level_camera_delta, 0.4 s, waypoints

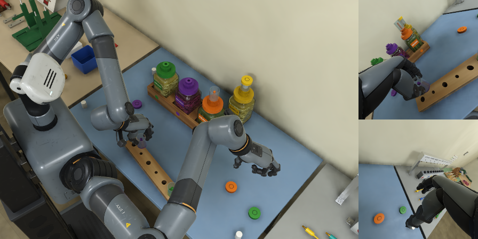R 239 956 524, -1 100 -1, 99 0 -15, 85, tips 17 -4 124, 28 97 125, 6 98 124, -13 40 66. L -121 1088 709, 1 100 0, -81 1 -59, 26, tips 16 -26 123, 25 -67 125, 6 -70 124, -13 -40 59. Base. Camera 1207, 1 81 59, 100 -1 0

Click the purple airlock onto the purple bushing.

R501500499501500500500t500500500i500499500m500500500r500500499 L502496504500500500485t506458480i498523492m500522491r500500499 B500500500
